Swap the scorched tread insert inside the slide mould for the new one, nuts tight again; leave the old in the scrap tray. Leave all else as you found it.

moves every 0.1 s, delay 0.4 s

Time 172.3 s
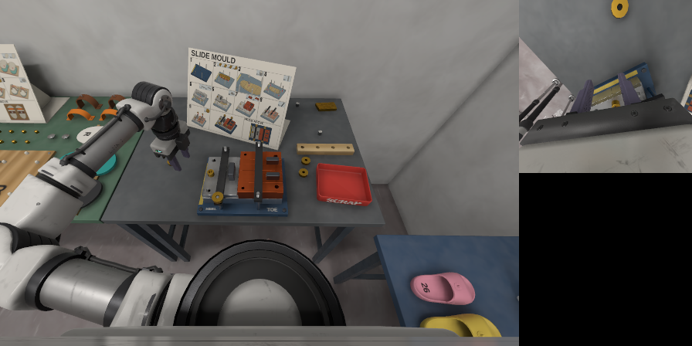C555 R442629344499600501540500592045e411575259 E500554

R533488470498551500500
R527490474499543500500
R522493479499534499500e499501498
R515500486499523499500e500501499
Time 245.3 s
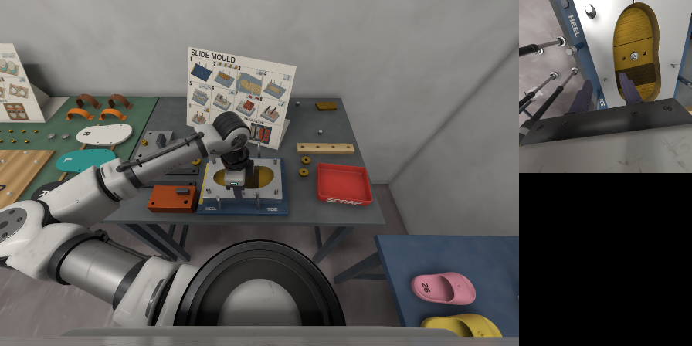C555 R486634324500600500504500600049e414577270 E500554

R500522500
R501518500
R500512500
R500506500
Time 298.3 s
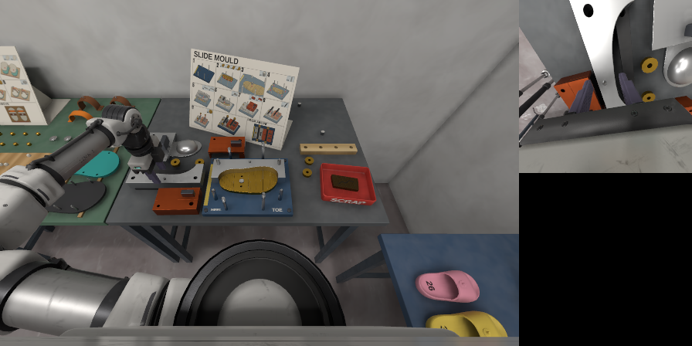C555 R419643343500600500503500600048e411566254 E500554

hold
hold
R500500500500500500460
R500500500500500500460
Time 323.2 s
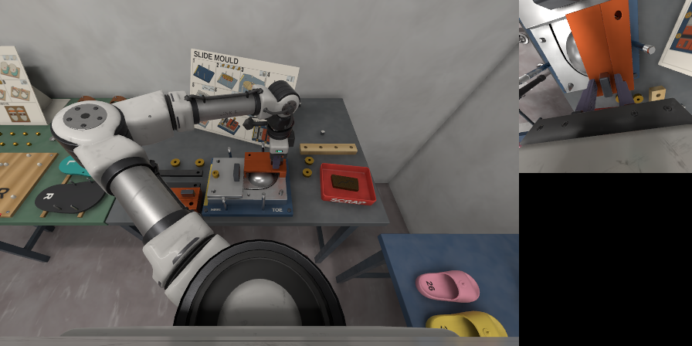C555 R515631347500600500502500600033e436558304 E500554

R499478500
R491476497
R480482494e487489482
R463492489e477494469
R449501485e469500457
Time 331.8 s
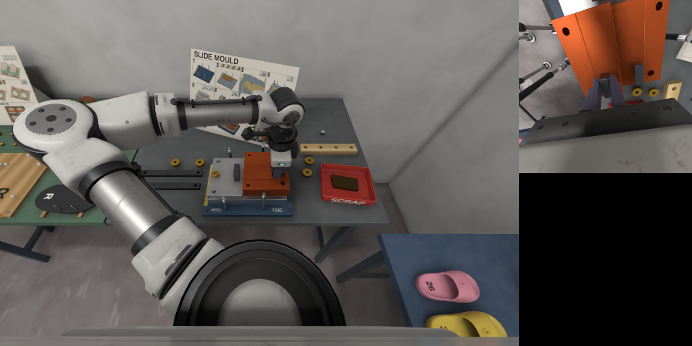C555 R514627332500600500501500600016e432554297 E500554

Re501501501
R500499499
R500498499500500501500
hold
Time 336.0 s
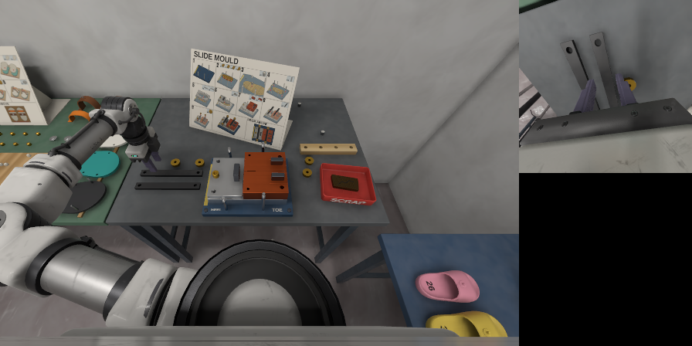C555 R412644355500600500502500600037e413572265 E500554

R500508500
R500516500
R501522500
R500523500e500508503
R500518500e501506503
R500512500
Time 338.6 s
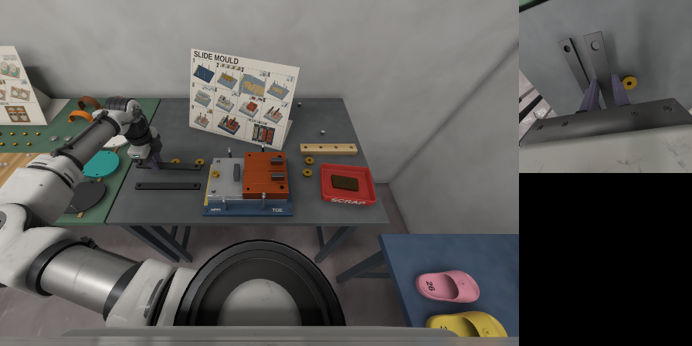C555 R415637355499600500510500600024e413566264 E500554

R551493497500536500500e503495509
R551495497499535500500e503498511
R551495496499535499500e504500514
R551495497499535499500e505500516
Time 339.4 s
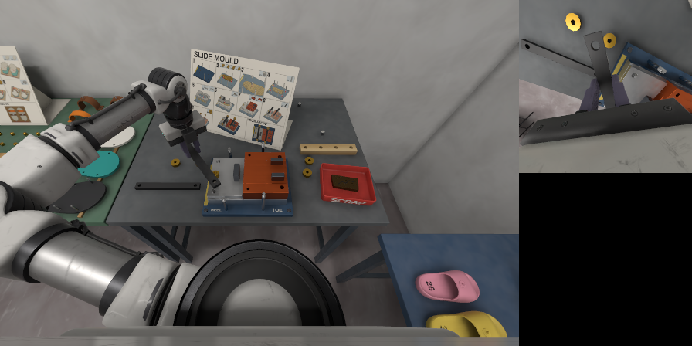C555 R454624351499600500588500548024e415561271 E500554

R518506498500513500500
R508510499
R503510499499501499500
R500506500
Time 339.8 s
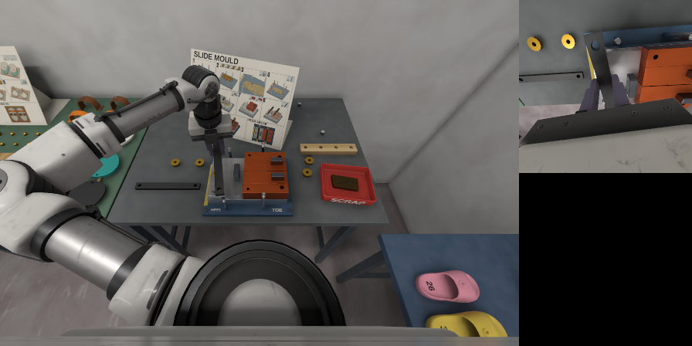C555 R472623350500600500600500506024e418561278 E500554

R499503500499500500500
hold
hold
hold
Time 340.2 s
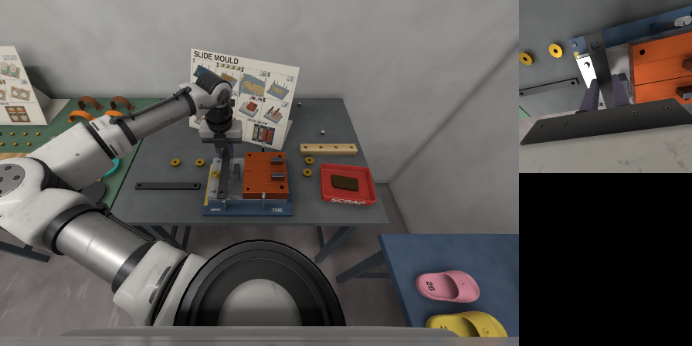C555 R476627350500600500600500498024e418564279 E500554

R500503500
R500507500
R500509500e500502501
R500508500e501501502
R500506500e500502501
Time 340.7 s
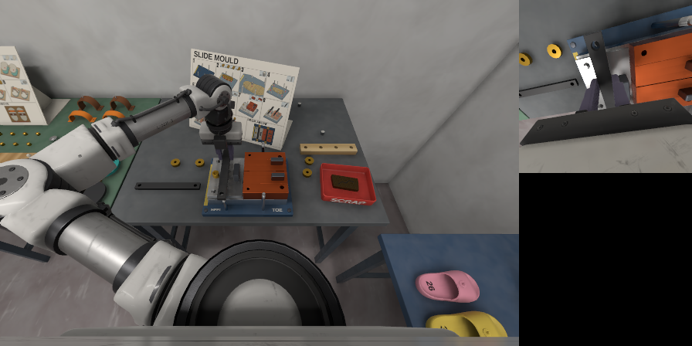C555 R475628350500600500600500498024e418565279 E500554

R500505500e500503501
R500502500e500502501
hold
hold
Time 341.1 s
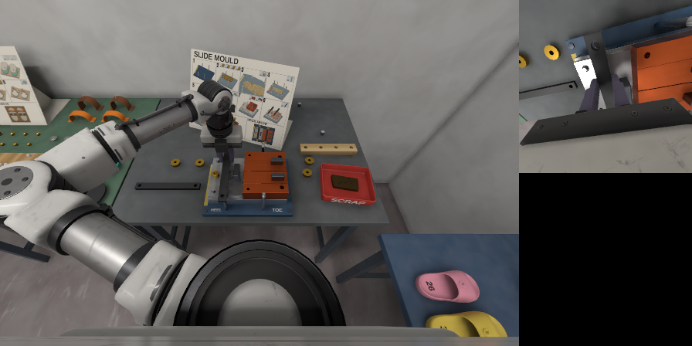C555 R475632350500600500600500498024e418566280 E500554

hold
R500502500
R500505500
R501505499
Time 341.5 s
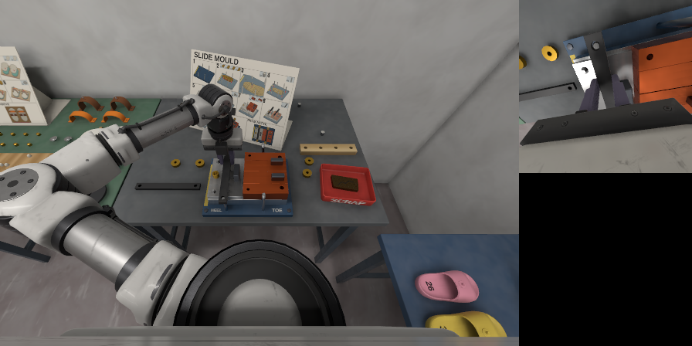C555 R475634350500600500600500498024e418568280 E500554

R502503499
R501501500
R500499501
R498499501
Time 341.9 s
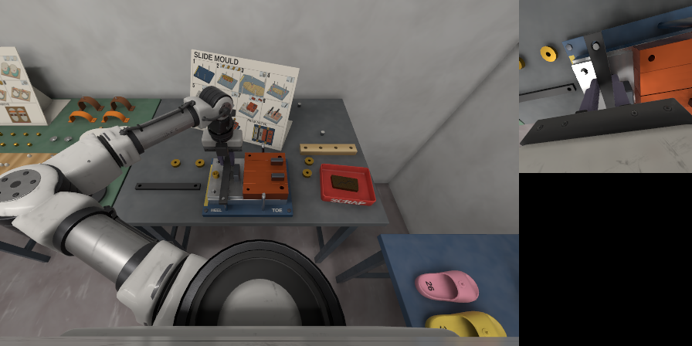C555 R475636350500600500600500499024e418569280 E500554

hold
R498499500
R498499499
R499499498
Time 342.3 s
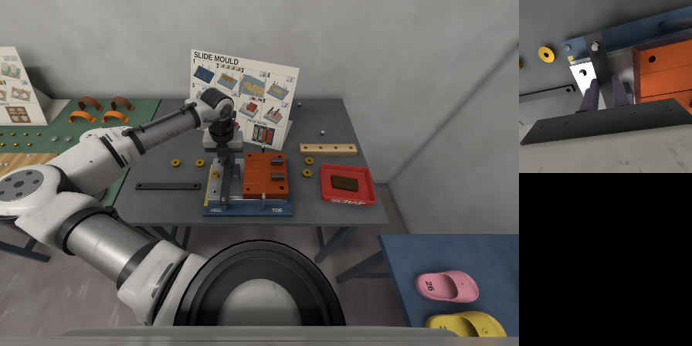C555 R476637350500600500600500498024e418569280 E500554

hold
R501499498
R501500499
R501502500
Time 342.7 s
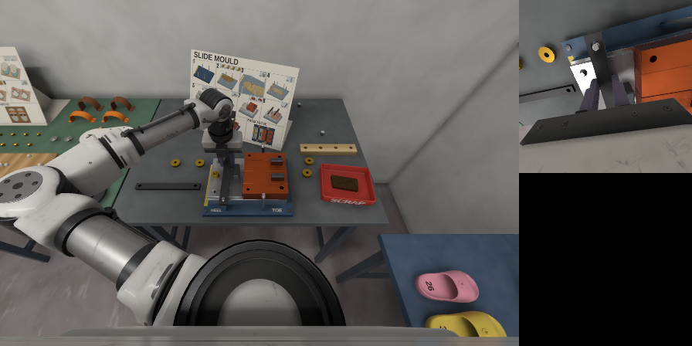C555 R475637350501600500600499498024e418570279 E500554

R500504501
R499503501
hold
hold
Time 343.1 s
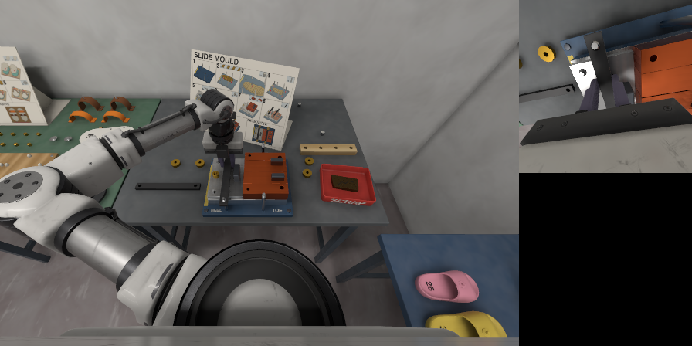C555 R476638350500600500600500498024e418570280 E500554

R499502500500500501513
Re500497500
hold
hold
hold
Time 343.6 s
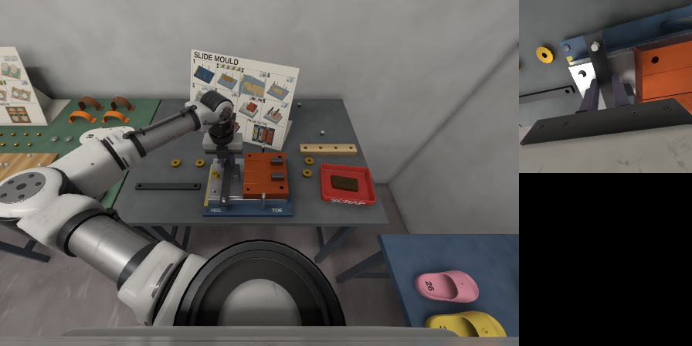C555 R475638350500600500600500498024e418570280 E500554

hold
hold
hold
R501489500
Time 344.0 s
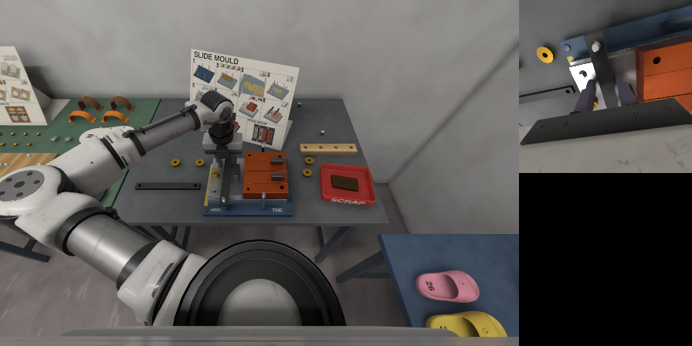C555 R475639350500600500600500499037e418569280 E500554

R500477500
R498469499500499500500e500483496
R495470499500496500500e499484494
R485481497500488500500e497489489
R474495495500478499500e493495481
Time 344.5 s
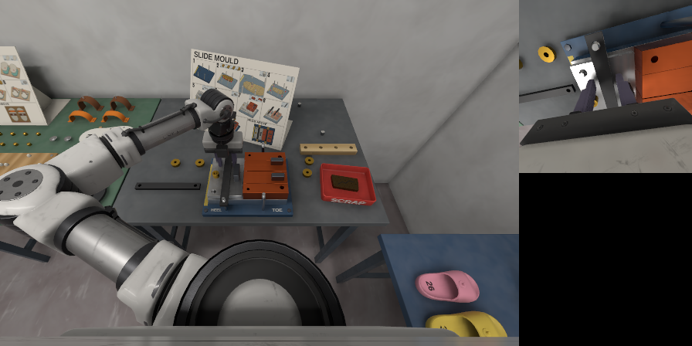C555 R475634350500600500600500498037e418567280 E500554

R459508493500466499500e490500473
R448513491500456500500e489505469
R441516489500451500500e489506465
R439516488500449500500e491506467
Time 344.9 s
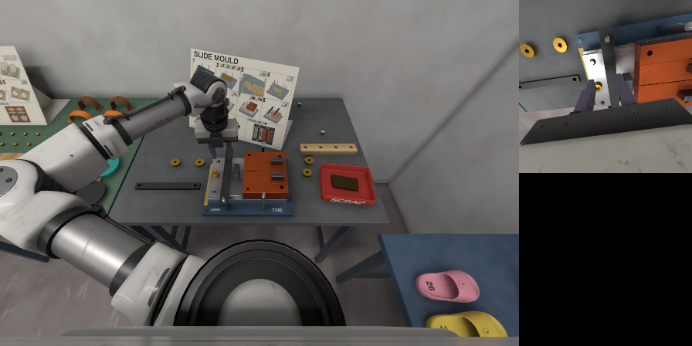C555 R469626349500600500599500515037e417562275 E500554

R440516489500450500500e493505470
R444515490500453501500e495504475
R452513491500460501500e497503482
R461511493500468501500
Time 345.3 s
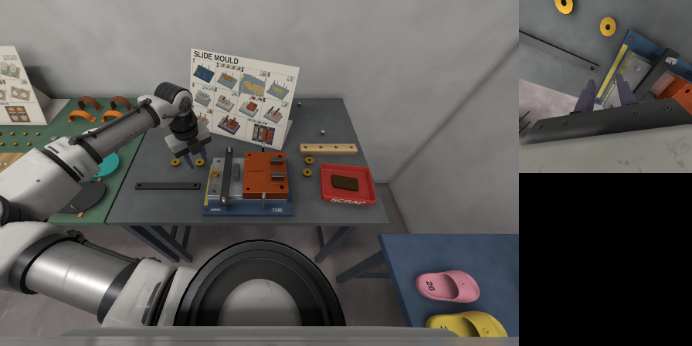C555 R446632345500600500568500574037e412564261 E500554

R472512495500477500500
R483514497500486500500
R492514498500493501500
R498511499500498501500
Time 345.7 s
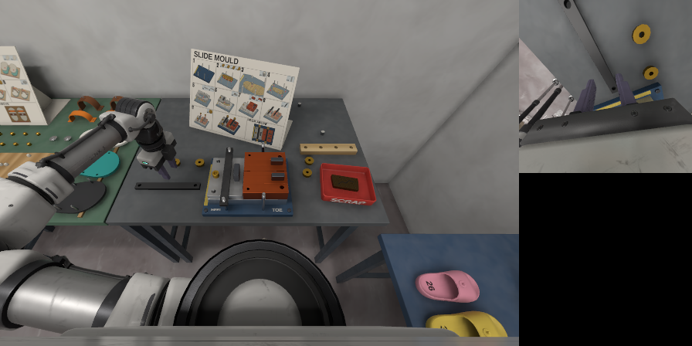C555 R426638342500600500515500599037e411566253 E500554

R500507500
R500504501
R500502501
hold
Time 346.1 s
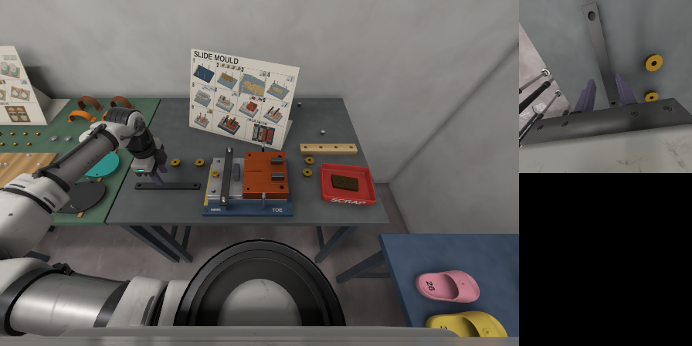C555 R421643341500600499501501600037e410570252 E500554

hold
R501508500
R501516500e500505502
R500522500
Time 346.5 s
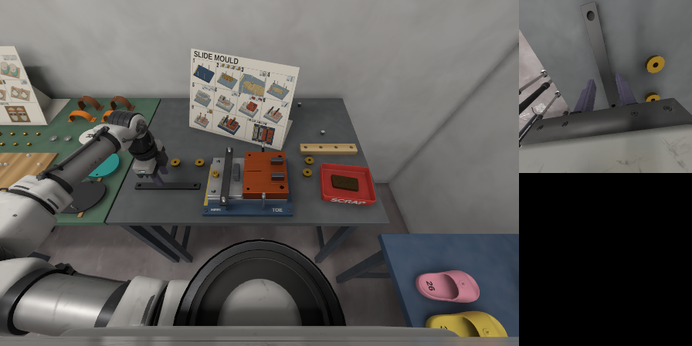C555 R421644341500600500502500600037e410570252 E500554

R499522500
R500518500
R501512500
R500506500
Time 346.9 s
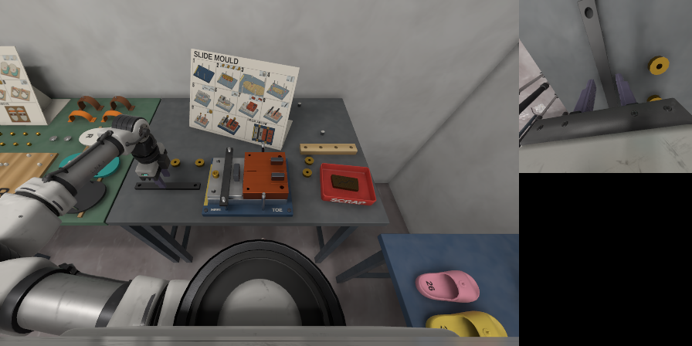C555 R421650341500600499502501600037e410573253 E500554

hold
hold
R500500500501500500463
hold
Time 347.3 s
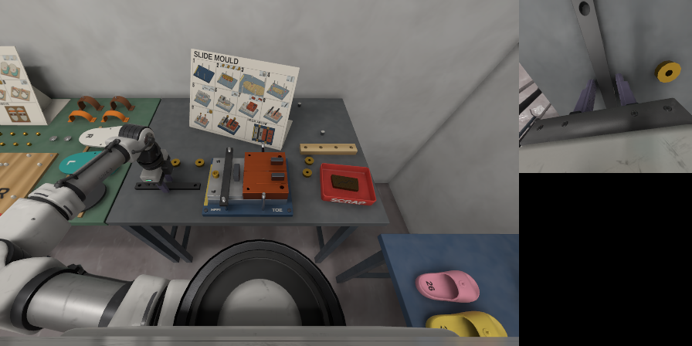C555 R421655341500600499502501600037e410576253 E500554

hold
hold
hold
hold
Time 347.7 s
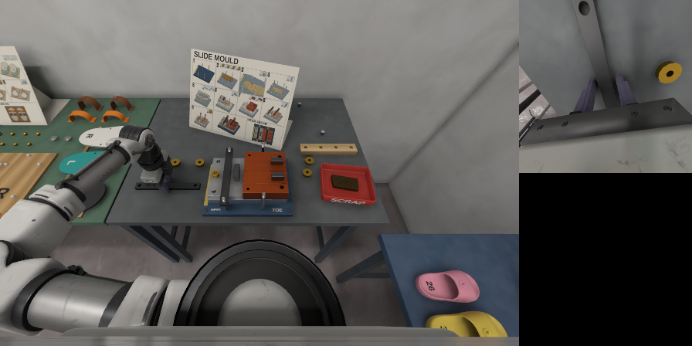C555 R421655341500600500502500600037e410576253 E500554

hold
hold
hold
hold
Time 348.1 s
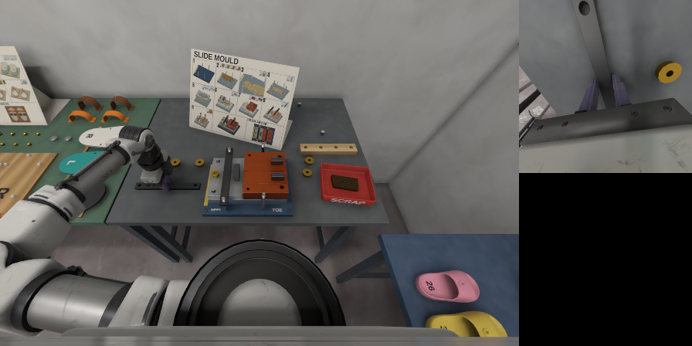C555 R421655341500600500502500600024e410576253 E500554

R500489500
R501476500
R505459501500503500500e500478498
R511447500500506500500e501471498
R523445500500512500500e502471500
R535452500499518500500e503475504
R546464501499525500500e504479511
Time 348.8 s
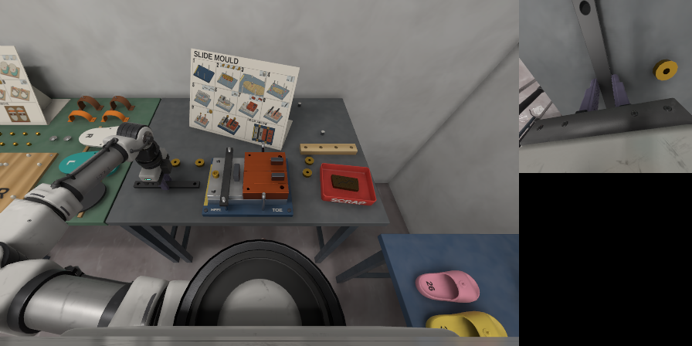C555 R422651341500600500502500600024e410574252 E500554

R554475500500529500500e504487514
R559484500500532499500e504493518
R560488500500532499500e505496523
R561490500500533500500e506497527
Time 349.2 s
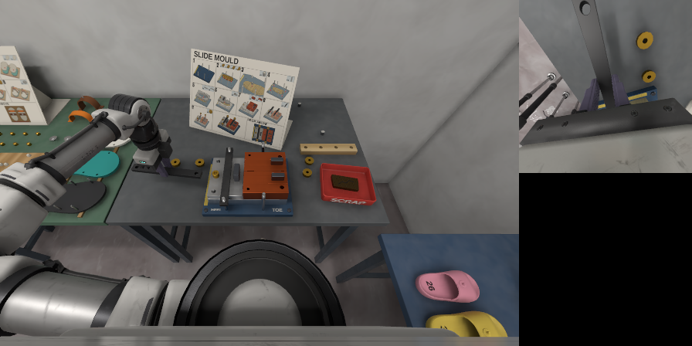C555 R433629341500600500522500597024e411561254 E500554

R561490500500533500500e508497531
R561491500500532500500e510497534
R560491500500532500500e513496537
R560490500500532500500e516497540
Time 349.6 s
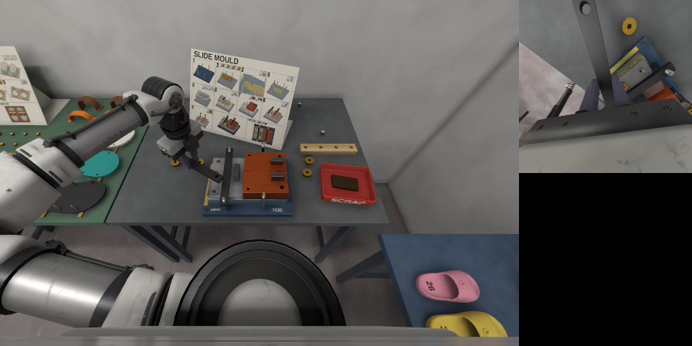C555 R457623340500600500563500578024e413559262 E500554

R558490500499531499500e519497541
R551492500499527499500e519499537
R542494500500522500500e517498530
R529500499501515500500e513501521
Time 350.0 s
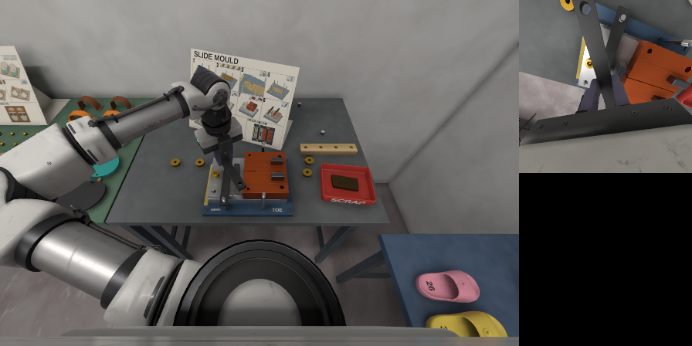C555 R482619340499600500592500540024e419558278 E500554

R518505499500509500500e508504514
R508509500500504499500e504506507
R502509501e501504502
R499506500500500500500
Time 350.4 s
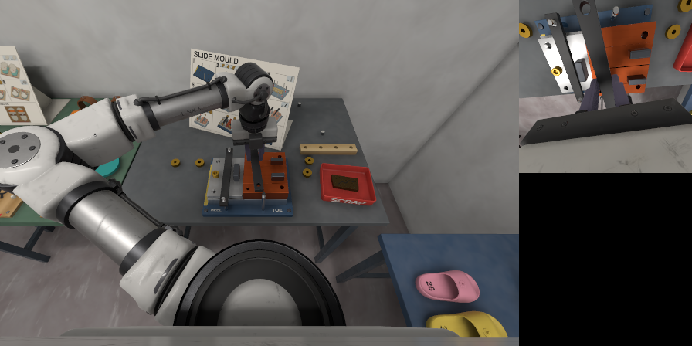C555 R502617340500600500600500504024e426557291 E500554

R499502499
R500500500
hold
hold
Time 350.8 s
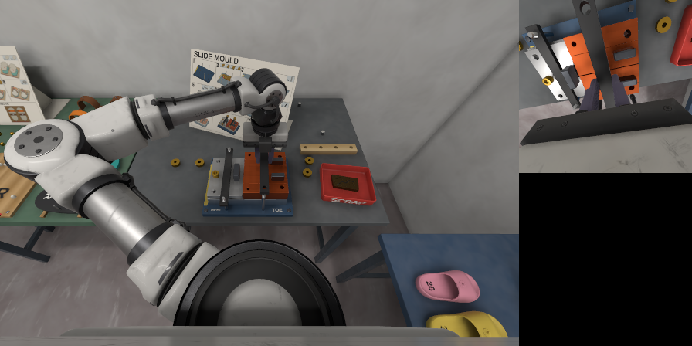C555 R505621340500600500600500499024e427559293 E500554

hold
R500504499
R500510499
R500512500
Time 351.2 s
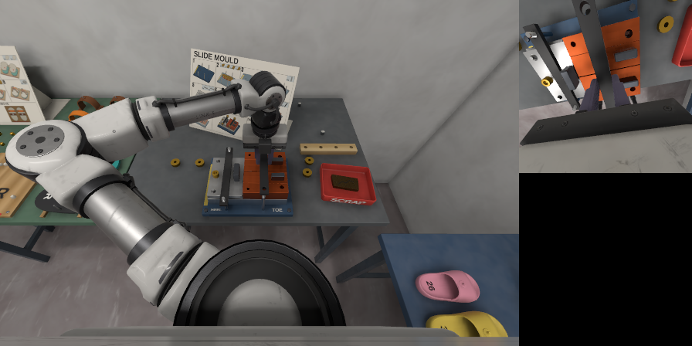C555 R505621340500600500600500499024e427559293 E500554

R500509500
R500505500
hold
hold
hold
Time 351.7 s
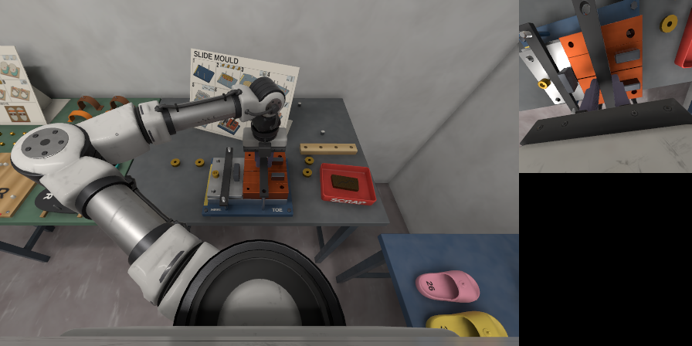C555 R505626339500600500600500499024e427562293 E500554

R500502500
R500505500
R501505500
R502502500
R501500500
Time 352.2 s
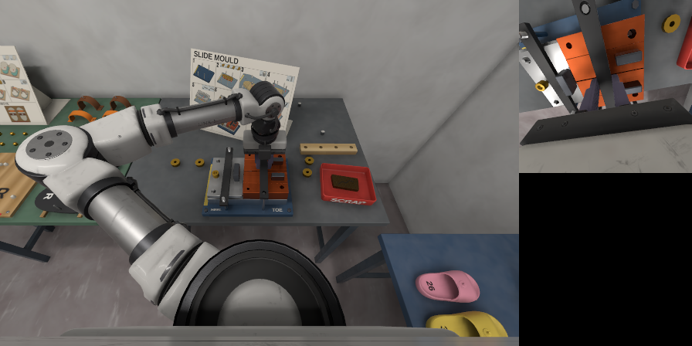C555 R505627340500600500600500499024e427562294 E500554

R500500501
R499500501
hold
R498500500
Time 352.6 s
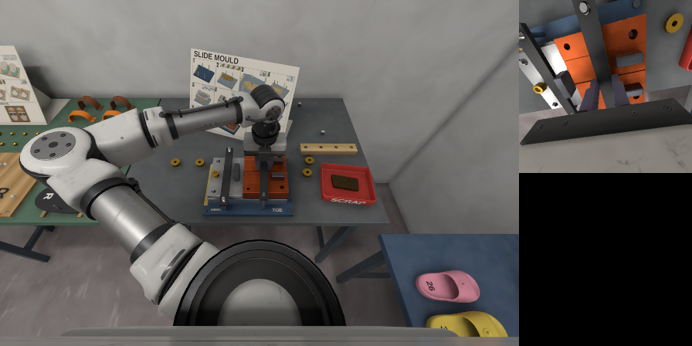C555 R505629340500600500600500498024e427563294 E500554

R498500499
R499500498
R501499497500500500500
hold
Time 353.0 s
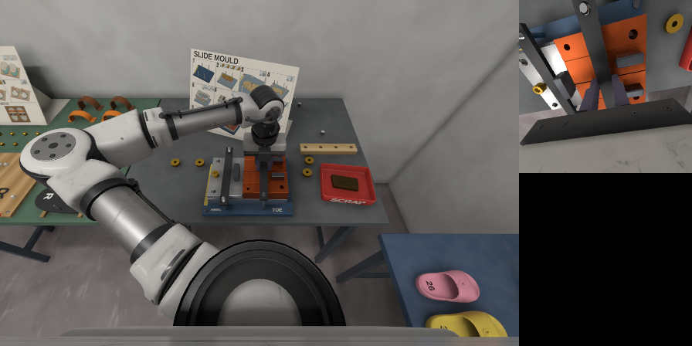C555 R505629340500600500600500498024e427564294 E500554

R502499499
R501502500
R500504500e501500501
R500503501e501499501
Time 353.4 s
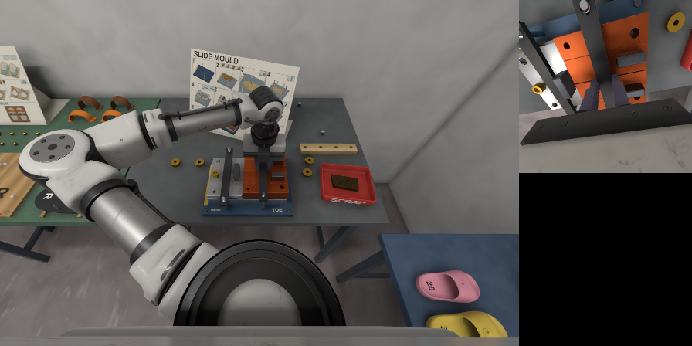C555 R505630339500600500600500498024e426564293 E500554

Re501499501
R500499500
hold
R500500500500500500513
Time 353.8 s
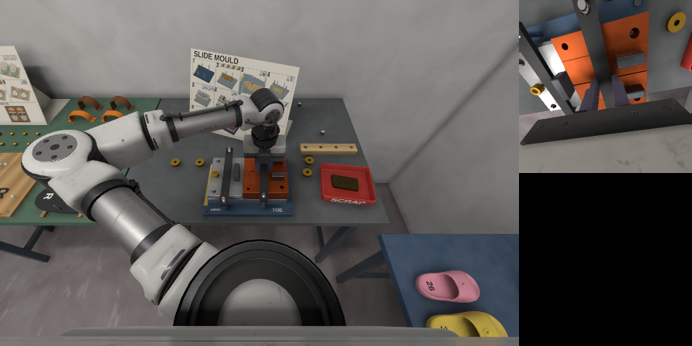C555 R505631339500600500600500498024e427564294 E500554

hold
hold
hold
hold
hold
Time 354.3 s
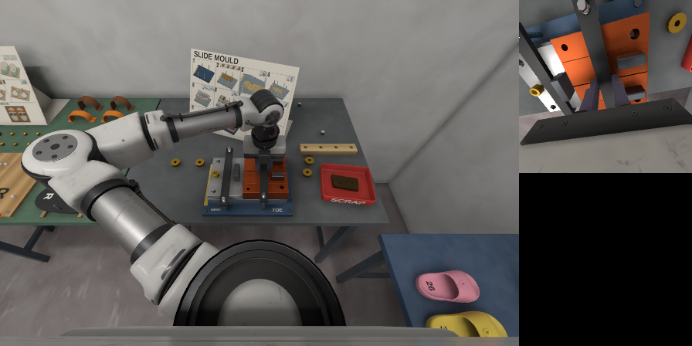C555 R505631340500600500600500498024e427565294 E500554

R500490499
R500480500500499500511
R502475501500495500500e503484500
R506477504500489500500
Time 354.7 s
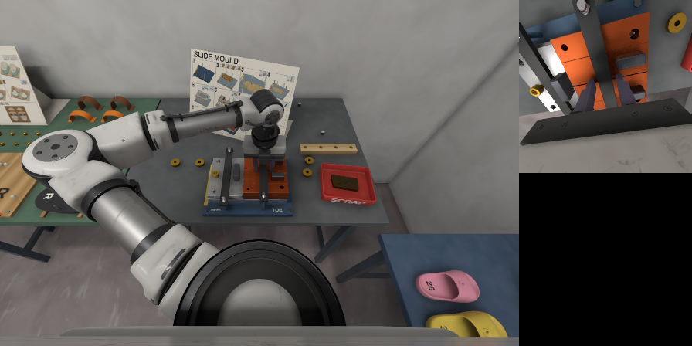C555 R505631340500600500600500498037e427565294 E500554

R513485508500475500500
R520495512500462500500e516491519
R525501515500452500500e521490523
R528503517500447499500e524490524
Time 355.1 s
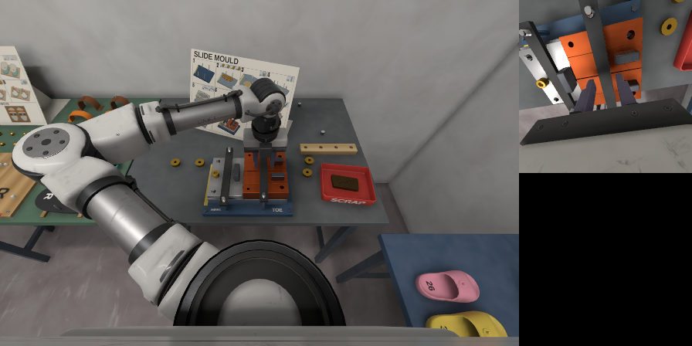C555 R506622340500600500600500506037e428559294 E500554

R529503517500445499500e525492524
R529502518501445500500e526491523
R528502517501444500500e528492522
R529502517501444499500e528493520
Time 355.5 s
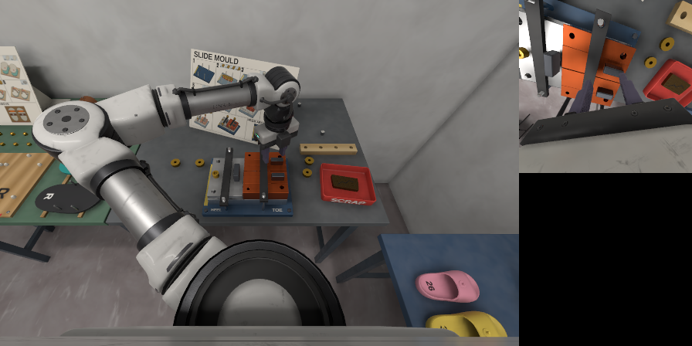C555 R516622346500600500577500564048e436555303 E500554

R528502517500444499500e529493519
R529502518500445499500e529493518
R528502518501445500500e530493517
R528503517501444500500e530494515
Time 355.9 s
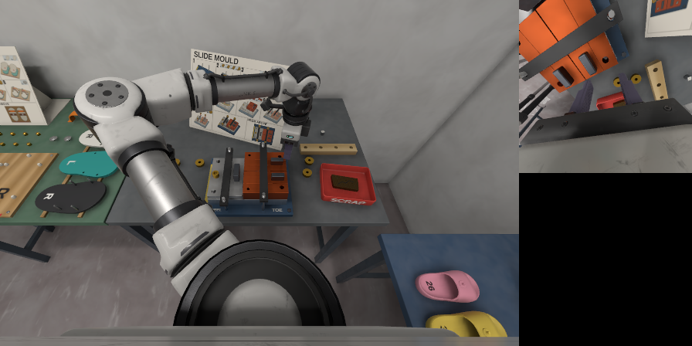C555 R528623353500600500507500600048e447552312 E500554

R528506517501445499500e530497514
R527510516500448499500e530500514
R522521513500458499500e525507513
R516534509500470500500e518514511
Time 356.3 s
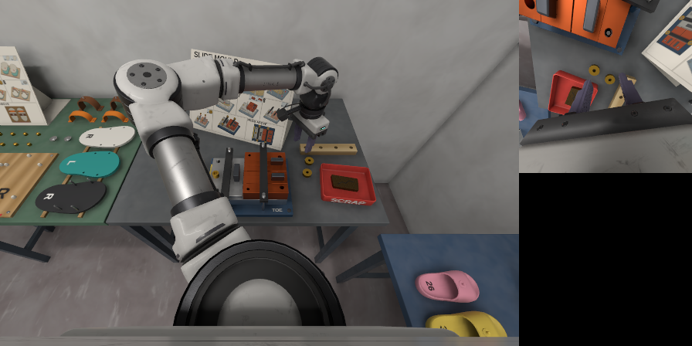C555 R540624360500600500434500575048e460549319 E500554

R508539505501483500500e511518509
R503535503501493500500e505517506
R500524500
R500515500
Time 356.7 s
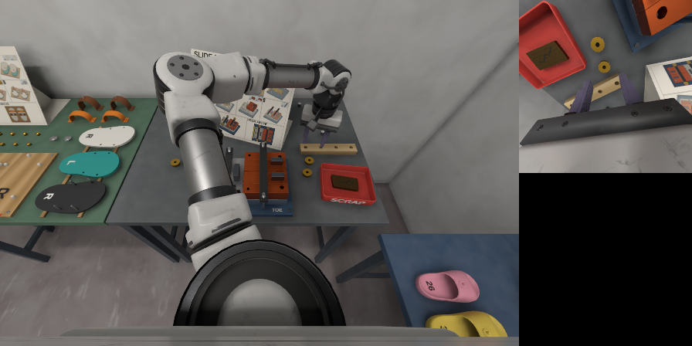C555 R549632365500600499403500523048e471552324 E500554

R500507500
R500504500
hold
hold
